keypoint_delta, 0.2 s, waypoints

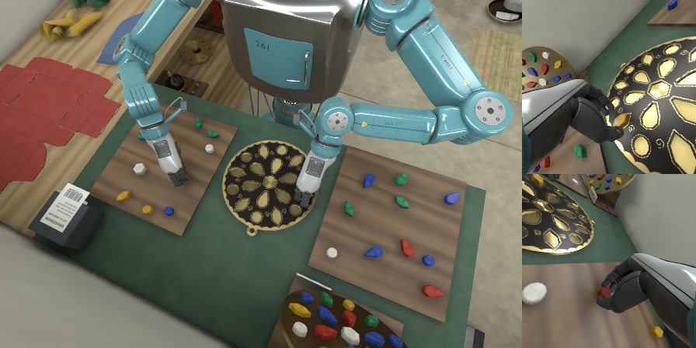R -272 699 312, 0 100 0, 26 0 -97, 17, tips 16 30 124, 21 62 125, 4 63 125. L 67 691 249, 0 100 0, 38 0 92, 36, tips 15 -21 124, 21 -73 125, 4 -71 126. Base. Camera 732, -7 92 39, 100 7 0

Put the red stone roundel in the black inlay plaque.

R511483493504500486497500514t501510498i500494498m500496499 L513490494505500494497500507t500498500i500502500m500500500
